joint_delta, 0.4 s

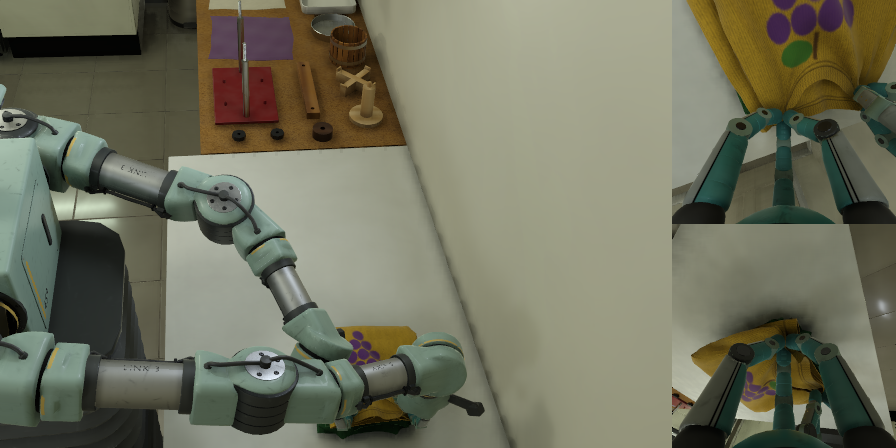R joints 82 10 -101 27 -92 84 -41, 685 -145 869, 4 26 -96, -87 -47 -16, 1, tips 0 -7 148, 8 6 148, -8 5 148. L joints 85 -19 -111 50 -123 87 65, 567 -142 869, 26 10 -96, 92 28 28, 1, tips 0 8 148, 10 -5 148, -6 -4 148. Torso joints 392. Base. Camera 369 -772 1995, 16 69 -71, 98 -16 6

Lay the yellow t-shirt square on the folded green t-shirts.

R500500500499500501499515t500520488i475485482m522487484 L499504507503502493503516t500479488i476514483m524515482 B500500500
